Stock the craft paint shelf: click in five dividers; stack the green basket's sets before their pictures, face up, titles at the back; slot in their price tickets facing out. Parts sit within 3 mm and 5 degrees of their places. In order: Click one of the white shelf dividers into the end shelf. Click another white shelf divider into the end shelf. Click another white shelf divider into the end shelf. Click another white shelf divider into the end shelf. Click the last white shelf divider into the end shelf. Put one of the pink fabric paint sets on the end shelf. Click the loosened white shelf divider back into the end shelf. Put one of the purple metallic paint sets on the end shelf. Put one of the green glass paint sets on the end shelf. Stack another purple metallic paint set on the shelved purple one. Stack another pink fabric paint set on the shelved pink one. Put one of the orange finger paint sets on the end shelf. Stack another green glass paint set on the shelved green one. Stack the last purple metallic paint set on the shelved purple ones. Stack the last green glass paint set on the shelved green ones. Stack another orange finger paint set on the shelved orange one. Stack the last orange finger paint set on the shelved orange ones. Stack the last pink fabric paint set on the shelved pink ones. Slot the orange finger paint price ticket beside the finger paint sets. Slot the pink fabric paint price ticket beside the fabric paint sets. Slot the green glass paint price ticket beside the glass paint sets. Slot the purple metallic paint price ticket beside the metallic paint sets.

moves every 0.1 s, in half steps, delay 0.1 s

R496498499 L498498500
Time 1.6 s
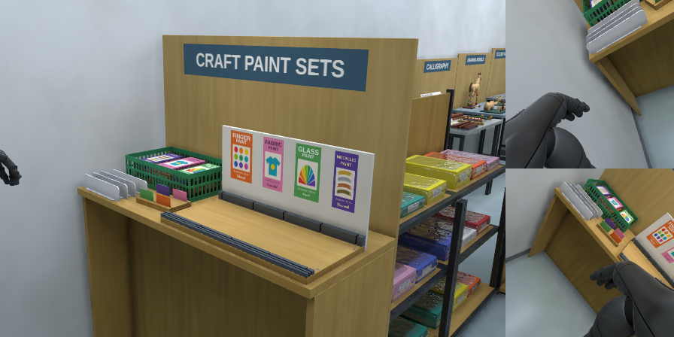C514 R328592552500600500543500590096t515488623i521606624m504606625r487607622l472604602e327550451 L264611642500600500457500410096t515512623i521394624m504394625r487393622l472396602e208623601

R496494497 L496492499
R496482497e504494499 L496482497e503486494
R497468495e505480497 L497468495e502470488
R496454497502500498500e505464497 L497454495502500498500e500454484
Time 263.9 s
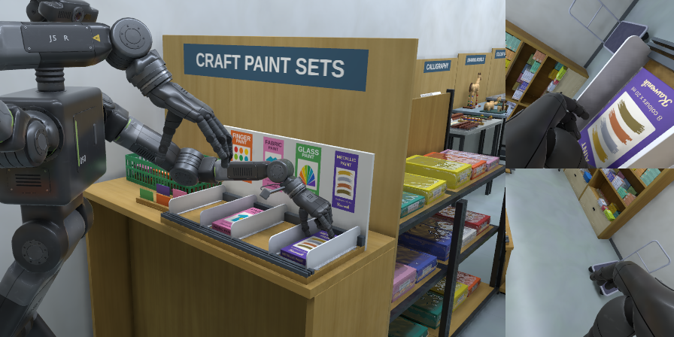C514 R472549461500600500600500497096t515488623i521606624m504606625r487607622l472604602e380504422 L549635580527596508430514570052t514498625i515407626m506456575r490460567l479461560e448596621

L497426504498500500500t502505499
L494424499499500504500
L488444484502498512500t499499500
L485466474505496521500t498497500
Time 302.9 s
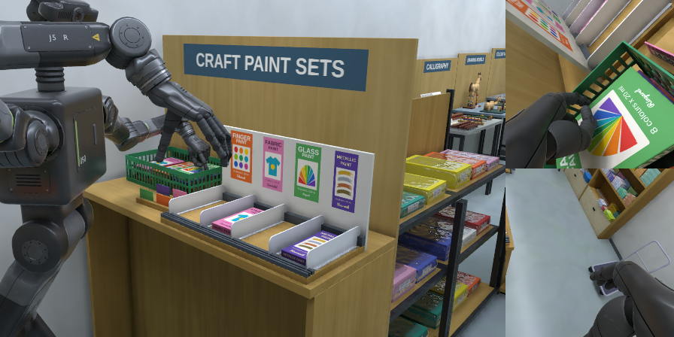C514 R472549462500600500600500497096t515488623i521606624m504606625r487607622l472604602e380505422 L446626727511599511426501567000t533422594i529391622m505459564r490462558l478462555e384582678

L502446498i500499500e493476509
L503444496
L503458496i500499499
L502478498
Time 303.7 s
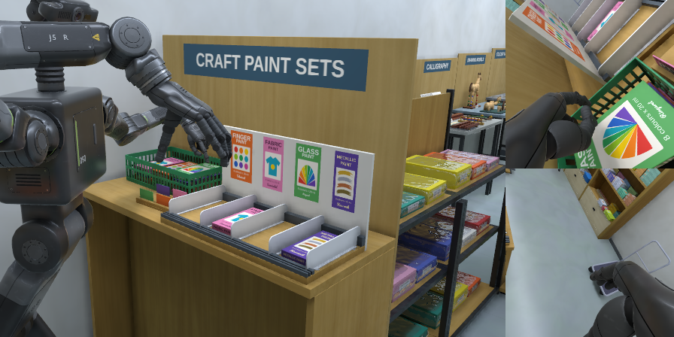C514 R472549462500600500600500497096t515488623i521606624m504606625r487607622l472604602e380505422 L446614727511599511426501567000t533422594i529390621m505459564r490462558l478462555e383578679

Lt500502503i500499500m500500501
Lt500520520i498493496m500499514r500501506l500501501
Lt494558533i495486492m500480541r499495532l501503514
Lt486596518i493483488m499440549r497460555l498484544
Lt484590497i494486489m499420531r495420544l493440546
Lt488562482m499433507r497418517l490414518
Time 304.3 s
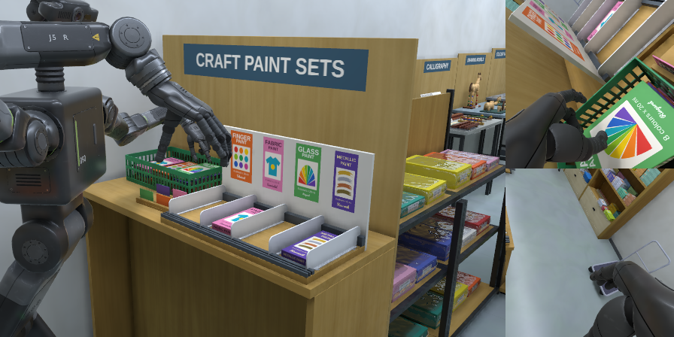C514 R472549462500600500600500497096t515488623i521606624m504606625r487607622l472604602e380505422 L446614727511599511426501567048t528473626i524378614m505442604r489458591l478466572e383578679

Lt495529483i499497497r501447494l493428487
Lt497511491m500484493l499468482
Lt500504496m500492496r501489494l501490491
Ll500496496
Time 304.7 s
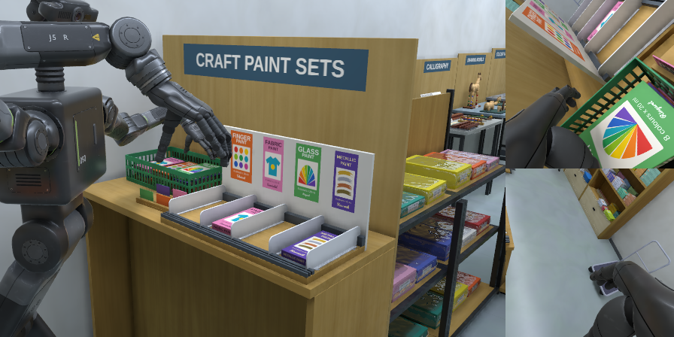C514 R472549462500600500600500497096t515488623i521606624m504606625r487607622l472604602e380505422 L446614727511599511426501567096t516536608i521370607m504375611r488377608l469380589e383578679

hold
L501500496t499496502i500503503m500503503r500502503l501501502
L495506491t498491507i500509507m500509507r500509508l502507508
L488514486t498488509i500512510m500512510r500512510l502510510
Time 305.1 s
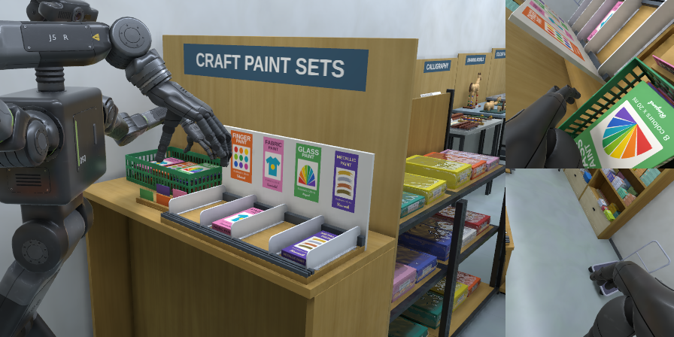C514 R472549462500600500600500497096t515488623i521606624m504606625r487607622l472604602e380505422 L446614727511599511426501567096t517536607i521371607m504370609r488370605l470376585e383578679

L486530484500498500500t499490508i500512509m500512509r500512509l501509509
L488542486t500492505i500505504m500505504r500506504l501504504
L495542491i500504503m500504503r500504502l500502502
L499534496t500500501i500503501m500501500
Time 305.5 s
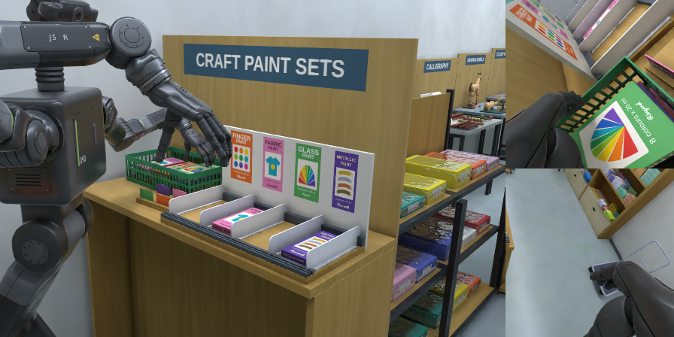C514 R472549462500600500600500497096t515488623i521606624m504606625r487607622l472604602e380505422 L443620725511599511425501567096t515524617i521384618m504383619r488383616l472387596e379583677

L502526498t500492503i500511504m500506502
L502524498t500503498i500501500m500501500
L503518496t500500499
L503512496t500491503i500501501m500501501r500505503l500505503
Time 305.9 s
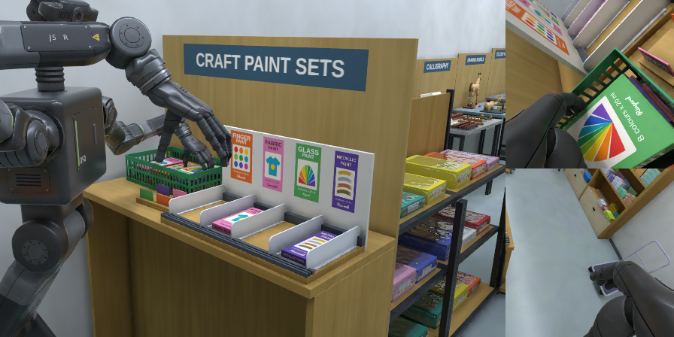C514 R472549462500600500600500497096t515488623i521606624m504606625r487607622l472604602e380505422 L443627725511599511425501567096t515519619i521390620m504387621r488385616l472387596e380585676

L502504498t501475507i500511504m500506502r500500501l501500500
L502500498t501468507i500516505m500509502r500499500l500499499
Lt500504498i500498499m500499499r500499500l500499500
Lt500512496i500495498m500494499r500499499l500500499
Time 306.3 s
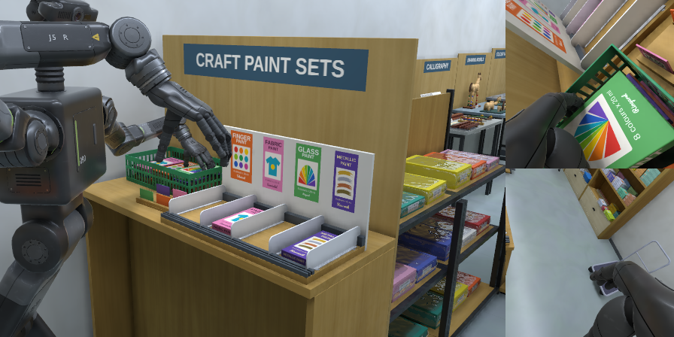C514 R472548462500600500600500497096t515488623i521606624m504606625r487607622l472604602e380505422 L443628725511599511425501567096t515511622i521390621m504390622r488386618l472388597e380586676

Li500494497r500501501l500501501
L502496498t500499500i500500501m500500501r500505503l500504503
L500492498t500485504i500507502m500505501
L500490500t500496502i500501501m500504502r500503501l500502501
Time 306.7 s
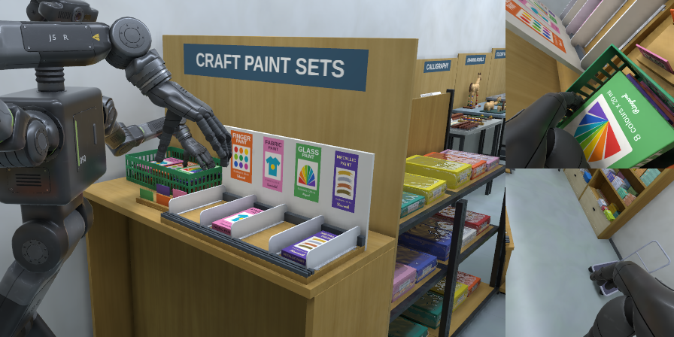C514 R472549462500600500600500497096t515488623i521606624m504606625r487607622l472604602e380505422 L443629724511599511425501567096t515521619i521385619m504385621r488386618l472390598e380586676

Lt500496503i500504503m500507504r500506502l500504503
L502494498t500505498i500497499m500499500r500501500l500501500
Lt500494501i500504501m500502500l500501501
Lt500485503i500507501m500502499r500501500
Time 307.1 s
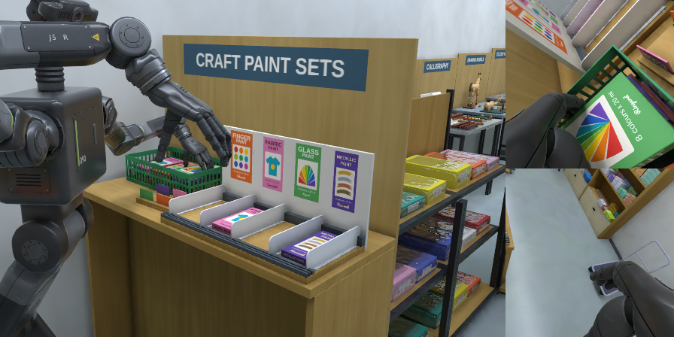C514 R472549462500600500600500497096t515488623i521606624m504606625r487607622l472604602e380505422 L443628725511599511425501567096t515515621i521388621m504391624r488391621l472395602e380586676

Lt500480504i500510503m500506501r500502501l500501501
Lr500503501
Lt500485503
Lm500506501r500504501
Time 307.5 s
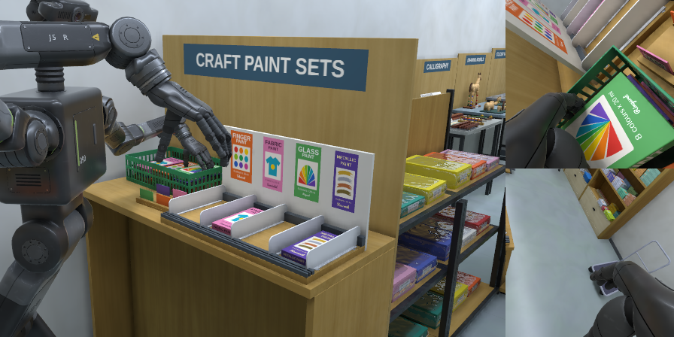C514 R472549462500600500600500497096t515488623i521606624m504606625r487607622l472604602e380505422 L442627725511599511425501567096t515511622i521391621m504391623r488391620l472396602e380586676

hold
Lr500503501
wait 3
L502494498
L502488498
L502482498
L503476496
L503472496
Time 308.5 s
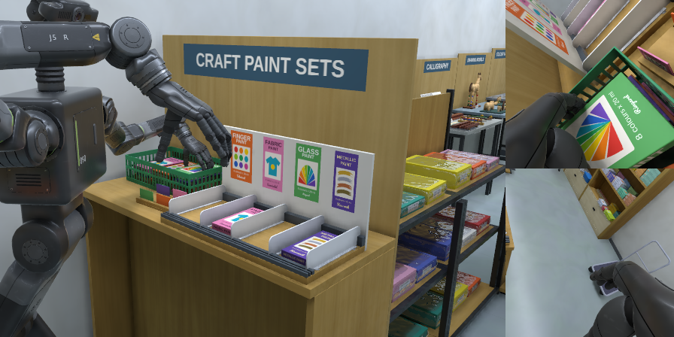C514 R472548462500600500600500497096t515488623i521606624m504606625r487607622l472604602e380505422 L442626725511599511425501567096t515511622i521391621m504392623r488392621l472396602e379585676

L503478496
hold
L500494498
hold
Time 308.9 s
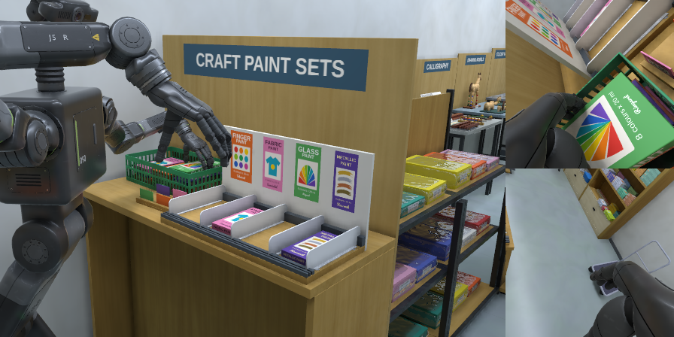C514 R472549462500600500600500497096t515488623i521606624m504606625r487607622l472604602e380505422 L443623724511599511425501567096t515511622i521391621m504392623r488392621l472396602e379584676

L502494498
hold
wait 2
L502494498
hold
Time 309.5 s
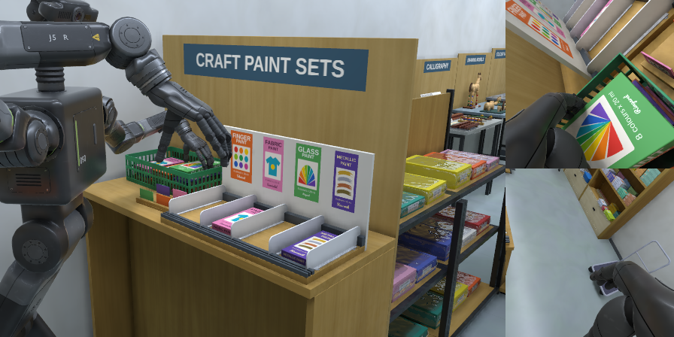C514 R472549462500600500600500497096t515488623i521606624m504606625r487607622l472604602e380505422 L443623725511599511425501567096t515511622i521391621m504392623r488392621l472396602e379584676

hold
hold
L501486496
L501472494t499486503r500503501
L502454488
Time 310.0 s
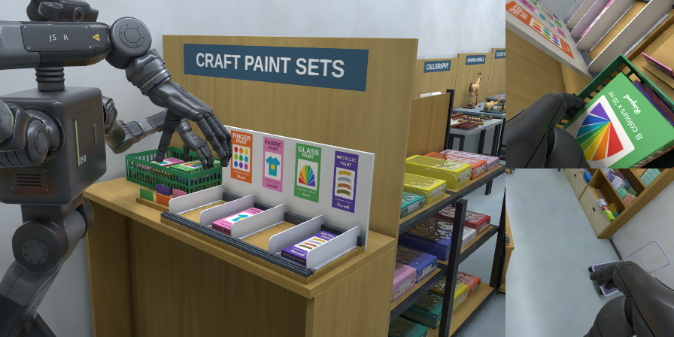C514 R472549462500600500600500497096t515488623i521606624m504606625r487607622l472604602e380505422 L443621724511599511425501567096t516511622i521391621m504392623r488392621l472396602e379584676

L504442474500498500500
L501444446500496500500
L501456415500494500500
L500478385500492502500e451556463
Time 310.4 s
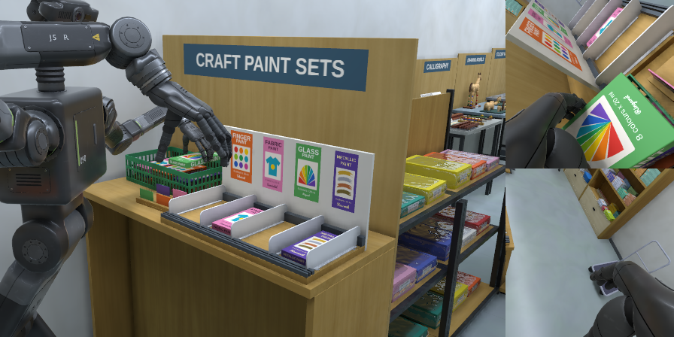C514 R472549462500600500600500497096t515488623i521606624m504606625r487607622l472604602e380505422 L443611717511599511424501565096t515512622i521391622m504392623r488392621l472396602e377585676

L502492367500492502500
L501500357500492500500
L505502357500492500500
L515506359500492500500t498486502m500505501r501504501
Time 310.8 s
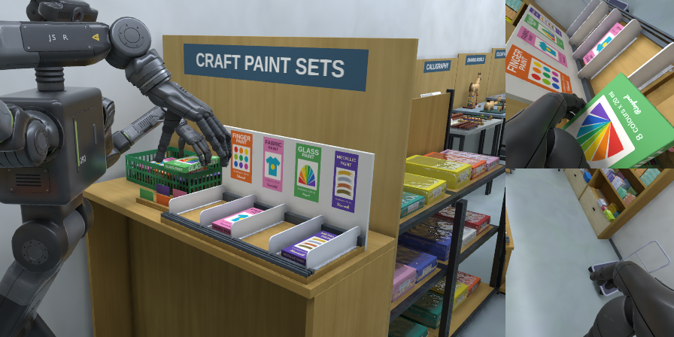C514 R472549462500600500600500497096t515488623i521606624m504606625r487607622l472604602e380505422 L442610692510599513421500561096t515512623i521391622m504392623r487392621l472396602e367597667

L529508365500494500500
L550512372498496500500
L570514384
L588516391t498488501i499510503m500507501
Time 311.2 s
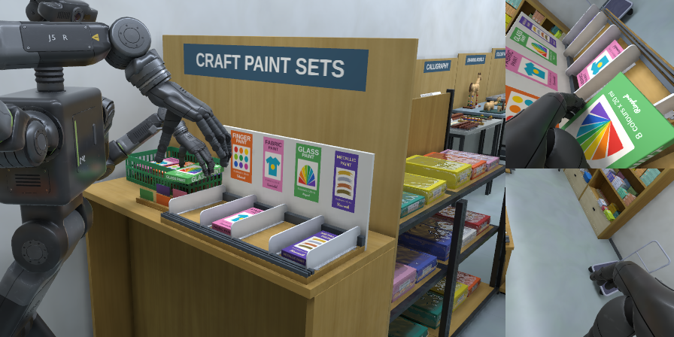C514 R472549462500600500600500497096t515488623i521606624m504606625r487607622l472604602e380505422 L449612666508599513418499557096t516510623i521390621m504391623r488391620l472396602e364605660

L595518396
L599518396e583502511
L601518397500502500500t497490501i500510503e596502505
L602512401500504500500e607502496
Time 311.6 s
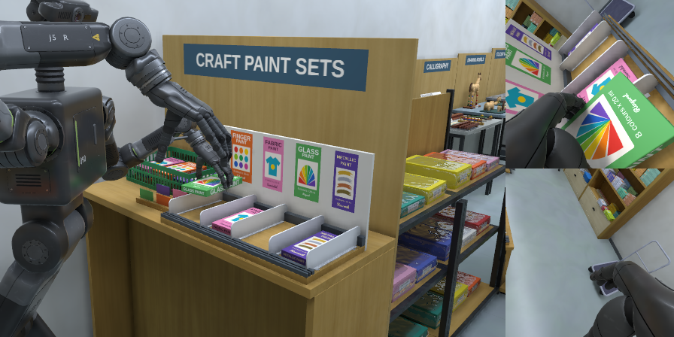C514 R472549462500600500600500497096t515488623i521606624m504606625r487607622l472604602e380505422 L467617645508599513418499557096t516509623i521390621m504391623r488391620l472396602e376605662

L606508403500506500500e617504486
L610502406498508498500e623508470
L609498408498510498500e623510454
L612496406498510498500
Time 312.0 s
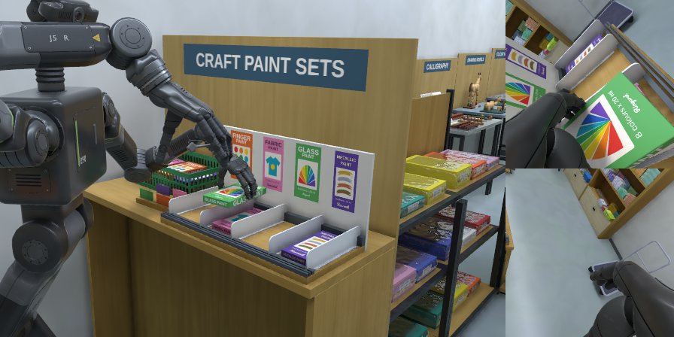C514 R472549462500600500600500497096t515488623i521606624m504606625r487607622l472604602e380505422 L488619626508599512421499561096t516510623i521390621m504391623r488391620l472396602e399606660

L609496408500510498500
L607498410501510496500t496490501m501508502
L598500416501510496500
L578506434500508498500
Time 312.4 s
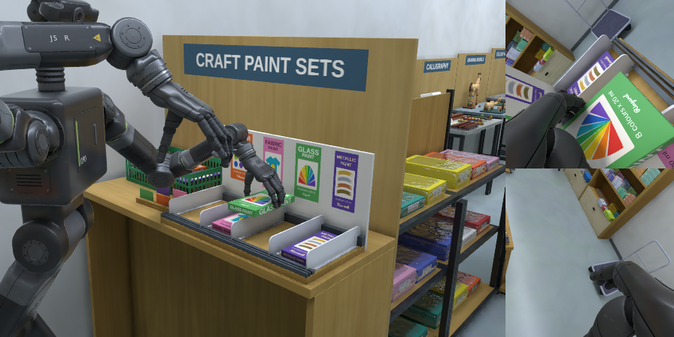C514 R472549462500600500600500497096t515488623i521606624m504606625r487607622l472604602e380505422 L509619607509599512425499566096t516510623i521390621m504391623r488391620l472396602e423606647

L557510451500506498500
L534512476
L515510492498502498500
L504506501
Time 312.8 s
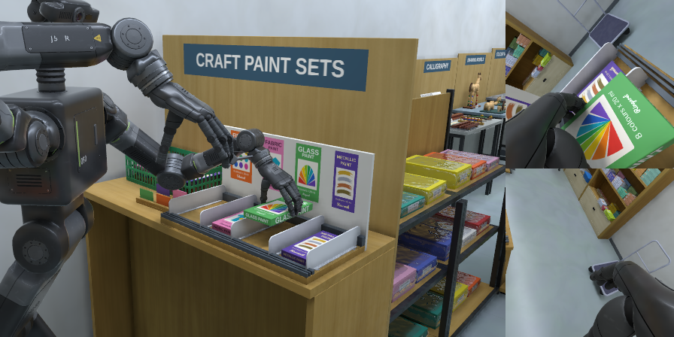C514 R472549461500600500600500497096t515488623i521606624m504606625r487607622l472604602e380505422 L519621598510599511427499568096t515510623i521390621m505391624r488391620l472396602e433605637

hold
L498498502
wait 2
Lt497490501i500511503m500508501r500506502
L498496502
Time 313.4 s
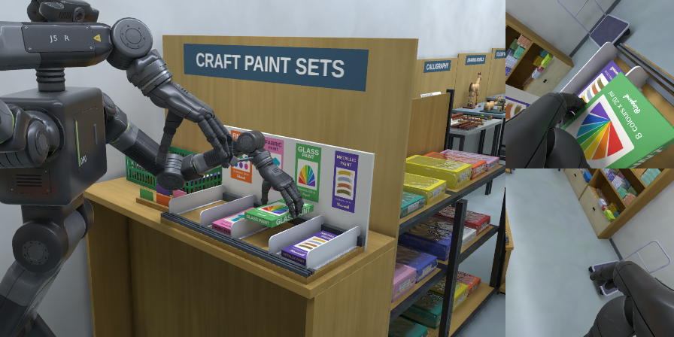C514 R472549462500600500600500497096t515488623i521606624m504606625r487607622l472604602e380505422 L520622598511599511427500569096t515510623i521390621m505391624r488391620l472396602e433605637

L495496503
L493498505
hold
hold
hold
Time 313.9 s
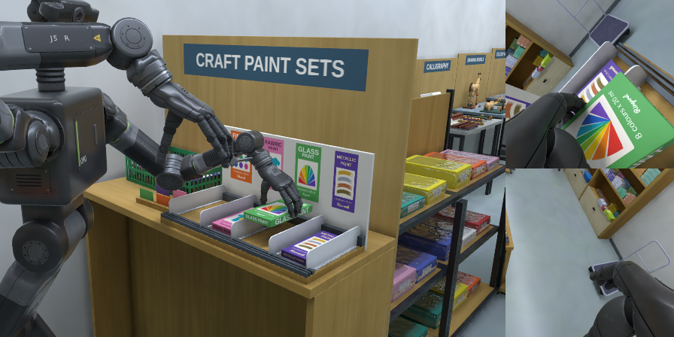C514 R472549462500600500600500497096t515488623i521606624m504606625r487607622l472604602e380505422 L519622599511599511427500569096t515510623i521391621m505391624r488391621l472396602e432605638

L498502502
L498512502500500498500
L496522501
L496528501
